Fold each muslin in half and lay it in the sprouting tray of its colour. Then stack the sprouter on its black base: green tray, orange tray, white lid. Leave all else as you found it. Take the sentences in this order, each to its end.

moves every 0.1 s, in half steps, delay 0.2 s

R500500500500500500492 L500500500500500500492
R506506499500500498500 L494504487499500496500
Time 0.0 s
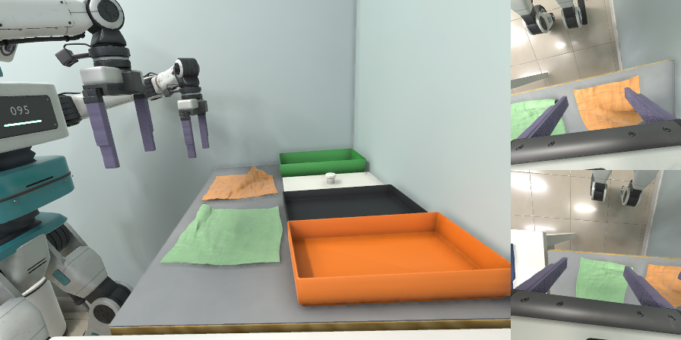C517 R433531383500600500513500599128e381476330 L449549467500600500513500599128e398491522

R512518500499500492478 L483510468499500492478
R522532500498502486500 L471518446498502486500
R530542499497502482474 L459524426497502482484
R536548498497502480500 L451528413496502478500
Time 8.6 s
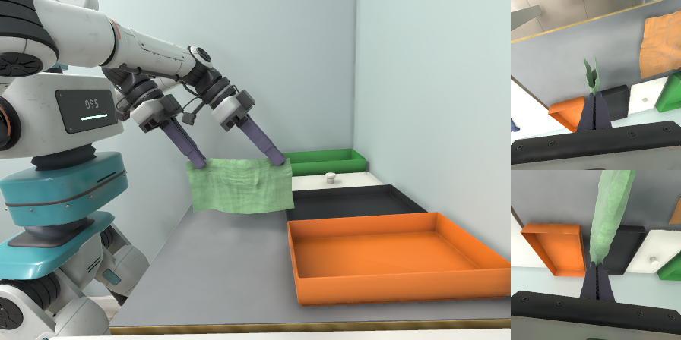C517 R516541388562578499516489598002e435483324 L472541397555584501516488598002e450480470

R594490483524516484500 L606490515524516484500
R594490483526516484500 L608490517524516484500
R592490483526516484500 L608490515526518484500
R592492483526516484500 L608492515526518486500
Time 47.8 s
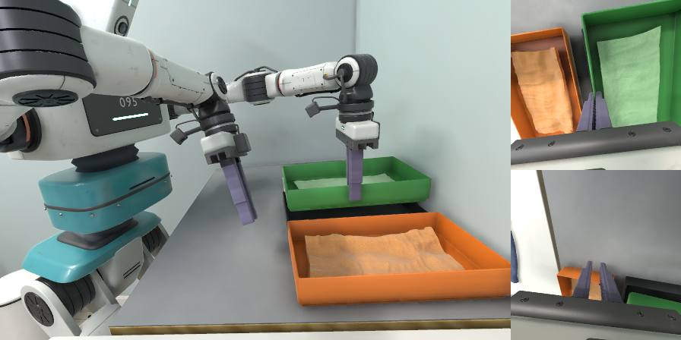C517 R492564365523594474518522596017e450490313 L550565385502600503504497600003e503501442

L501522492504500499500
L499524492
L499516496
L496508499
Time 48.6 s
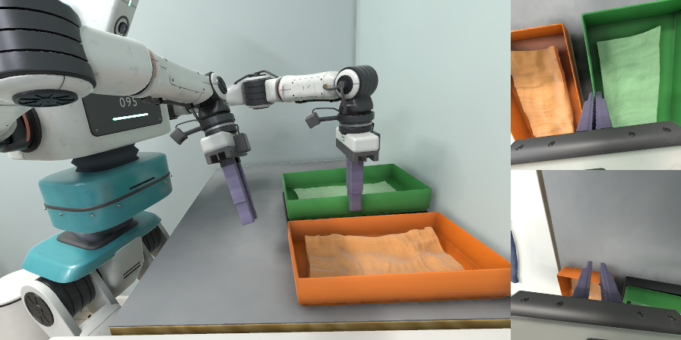C517 R492564365523594474518522596017e450490313 L549571383502600504504496600003e502504440

L493504493494500503500
L496506499495500505500
L498508500495500505517
L500506502
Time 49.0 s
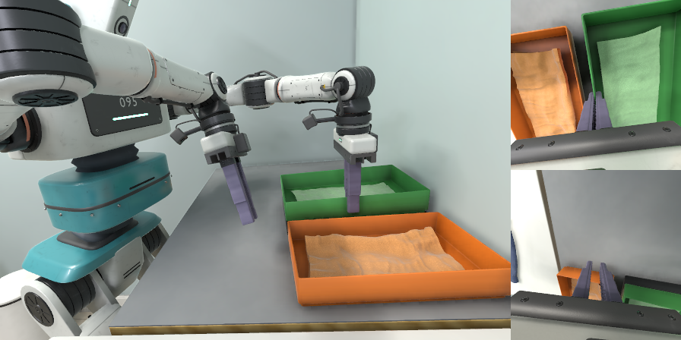C517 R492564365523594474518522596017e450490313 L548571382502600502504498600003e503504441

L502502502
L502502502500500500500
hold
hold
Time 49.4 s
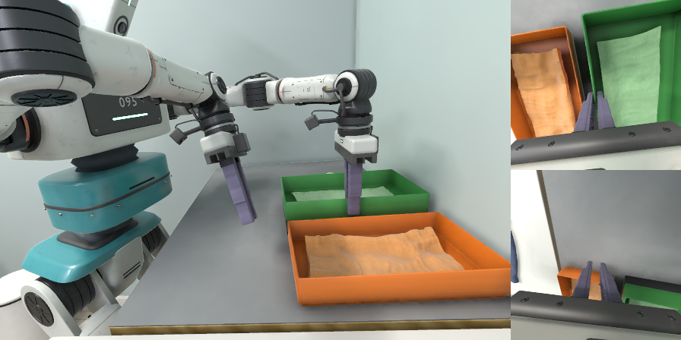C517 R492564365523594474518522596017e450490313 L549572382500600500504500600020e503505442

hold
hold
hold
L500478502
R502500500 L498456502
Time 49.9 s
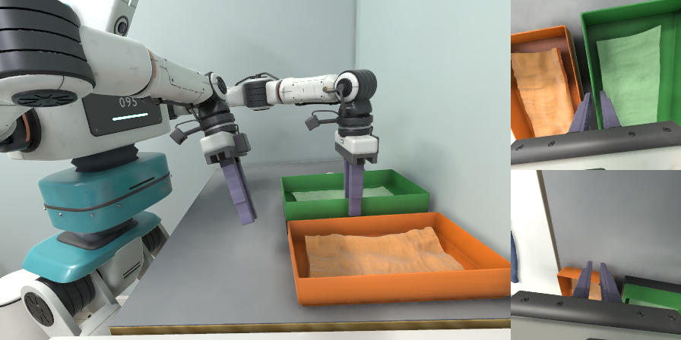C517 R492564365523594474518522596017e450490313 L549572382500600500504500600020e503505442

R509500494 L490444504
R522500484502498498500 L477448510500504500500
R545502468505496493500 L453466522500508500500
R568502454508494489503 L427488534500512500500
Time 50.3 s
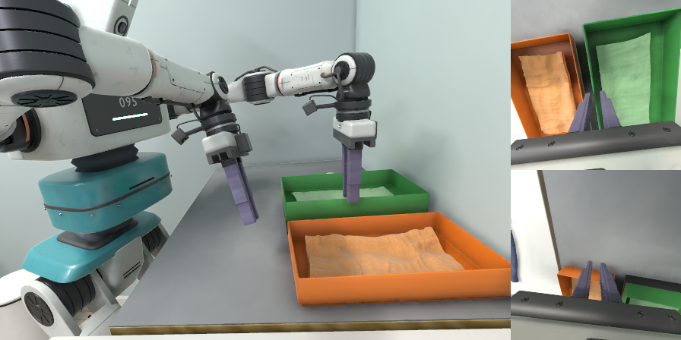C517 R494564364524594474517522596017e449490312 L546562383500600500505500600020e504500445

R582502444508492487500 L412500543500514502500
R587502439508492487500 L406502544500516502500e505494578
R587502439510492486500 L404502544500516502500
R587502439510492486500 L402502544500516502500
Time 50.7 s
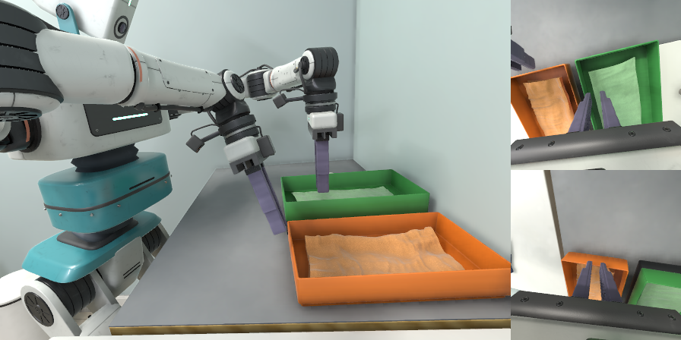C517 R509565354532593481514515598017e446492306 L531560390501600500514500599020e506499459

R588502441508492487500 L404504544501516504500
R588502443508492487500 L406506544503516504500
R586500441508492487500 L406512544503516504500
R584500444508492487500 L408518543500516502500
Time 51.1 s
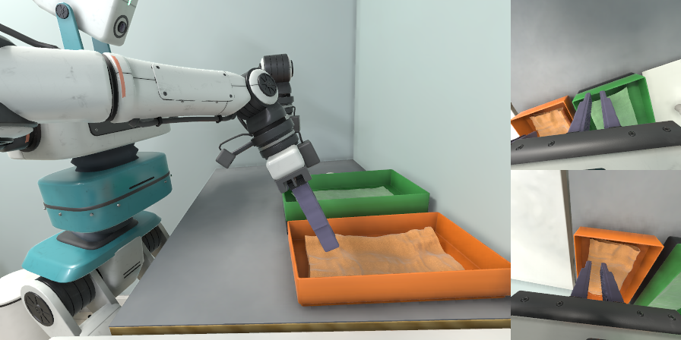C517 R530565339542590490509507599020e442498301 L508561401501600500527500596020e505498476

R570500454508494487500 L425520537500512502500
R550500470507496491500 L445518525501508504500
R526500484503498493500 L469512511
R510500496 L488504504500502502500
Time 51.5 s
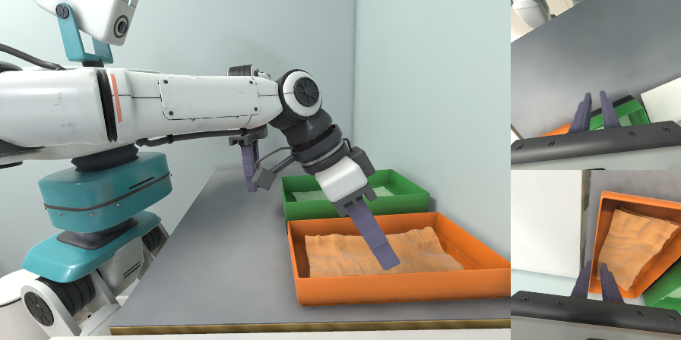C517 R545566329549587498504500600020e443503301 L492564408501600500536500593020e503500483

hold
hold
R500514502
R500528502
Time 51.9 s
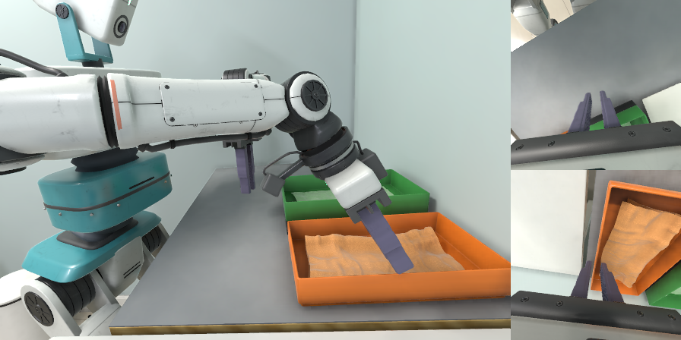C517 R546566329551586498504500600020e443503301 L490565409500600500537500593020e503501483

R500540502
R500544500
R500540500
R500532500500500500479
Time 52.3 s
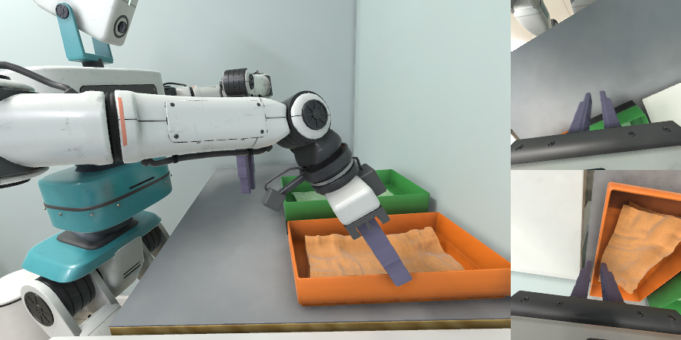C517 R546573329551586498504500600020e443507301 L490565409500600500537500593020e503501483

R500518500
hold
R500502502
hold
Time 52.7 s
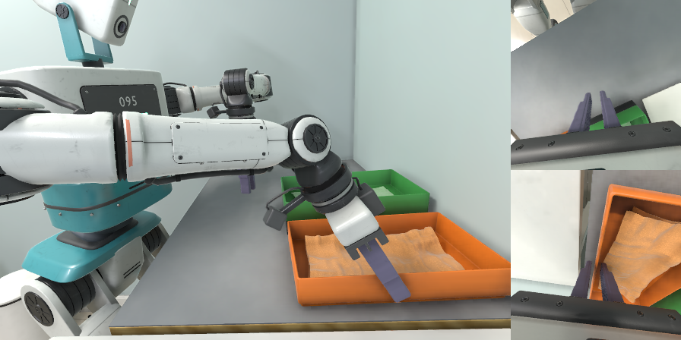C517 R546578329551586498504500600012e443509302 L490565409500600500537500593020e503501483

hold
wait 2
R500480502
R498454502
R500422502
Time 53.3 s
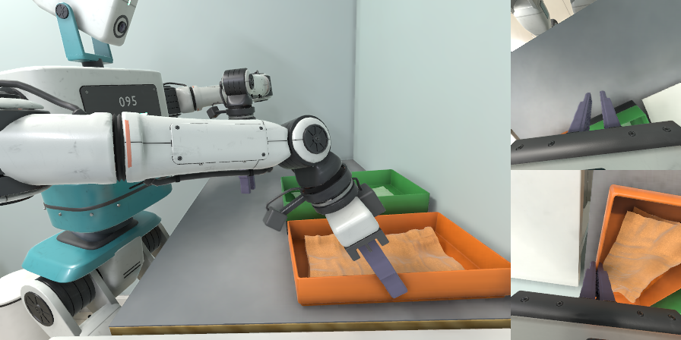C517 R546578329550586498504500600003e443508302 L490565409500600500537500593020e503501483

R499404504
R499402520
R501414542
R504444572504500497500
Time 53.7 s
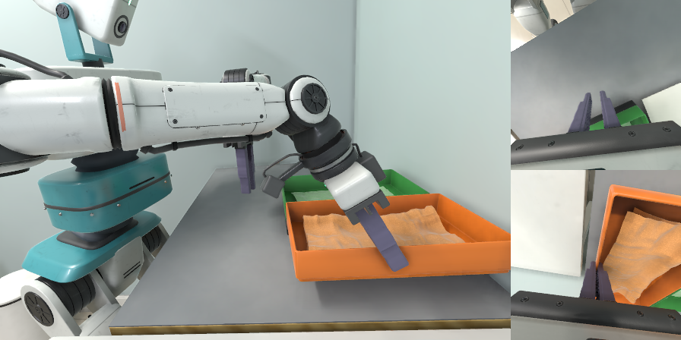C517 R546561330550587497504501600003e443500302 L490565409500600500537500593020e503501483

R505474592
R507492602504500499500
R507494604506500497500
R507496602
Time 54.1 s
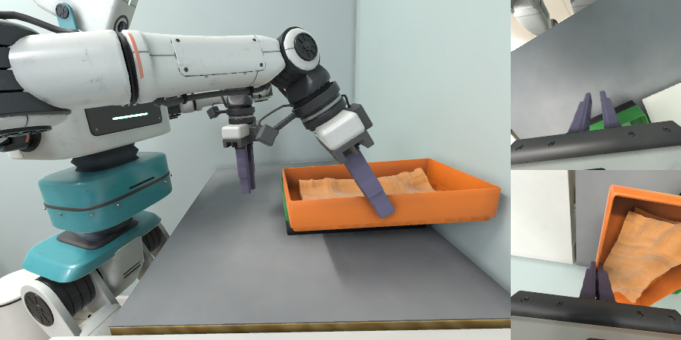C517 R546552343551586498504500600003e447496307 L490565409500600500537500593020e503501483

R506496600506498497500
R506496600
R505498594504500497500
R506502574504500497500
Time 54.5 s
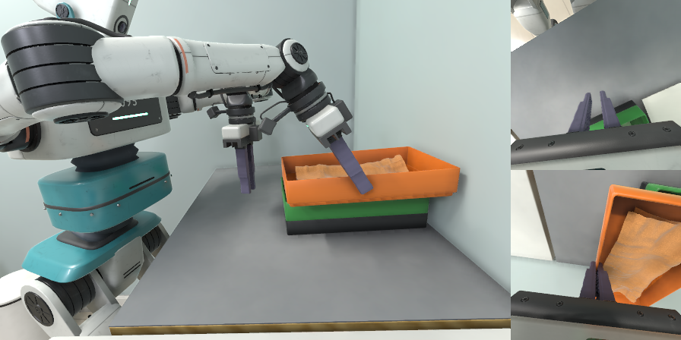C517 R548551368552586500504498600003e455494323 L490565409500600500537500593020e503501483

R508506547
R506506521
R501500508
R498498500504500499500
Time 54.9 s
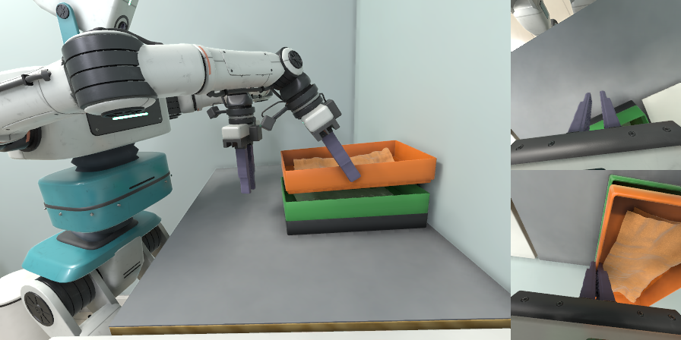C517 R549552382552585500505497600003e458495331 L490565409500600500537500593020e503501483

hold
R500498500
hold
R500504502
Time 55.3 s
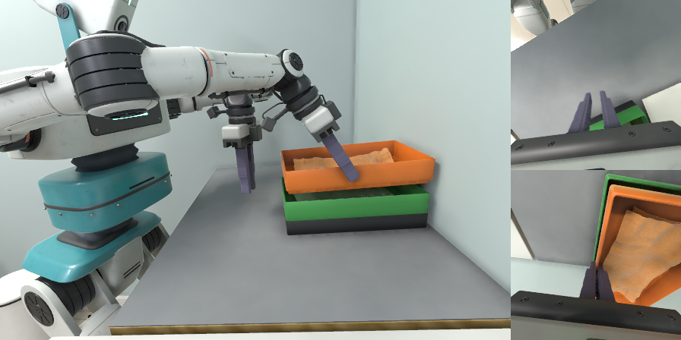C517 R549552382552585501505496600003e458495331 L490565409500600500537500593020e503501483

R500518500
R500524500
R500522500
R498512498
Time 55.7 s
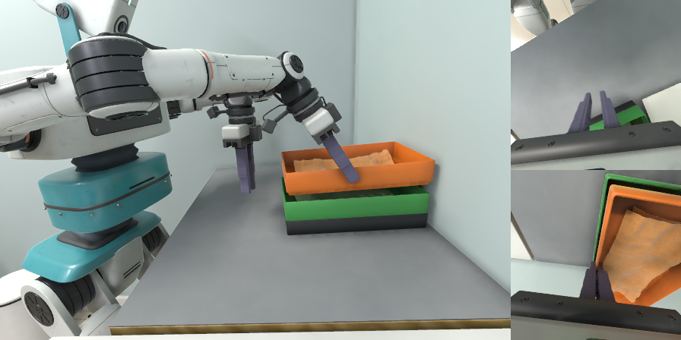C517 R549555383552585501505496600003e458497332 L490565409500600500537500593020e503501483

R493504495
R488498490
R486498486
R489498492500500500500
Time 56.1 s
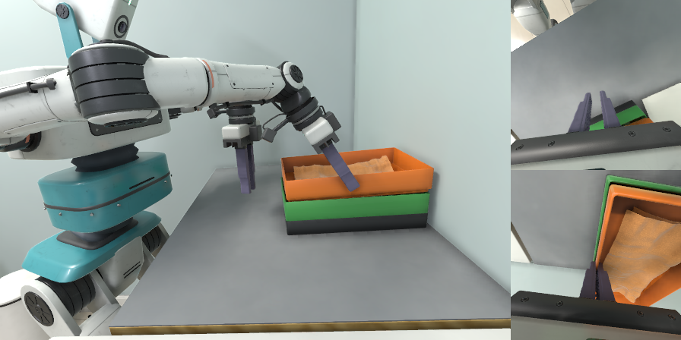C517 R548558382552585501504496600003e458498329 L490565409500600500537500593020e503501483

R493504493496500503500
R497508496495500505500
R500508498495500505517
R502508500494500503500
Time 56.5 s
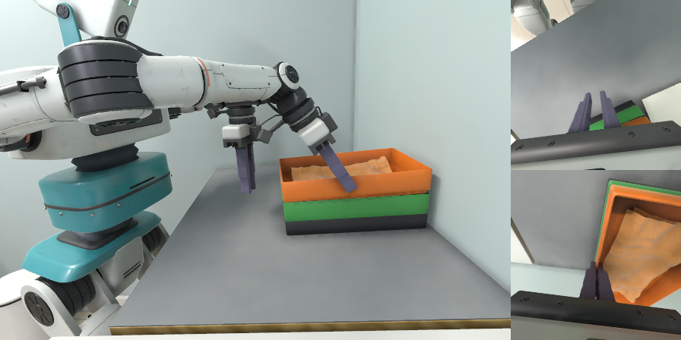C517 R547558381552585500505497600003e458497328 L490565409500600500537500593020e503501483

R504504501
hold
hold
R500500502
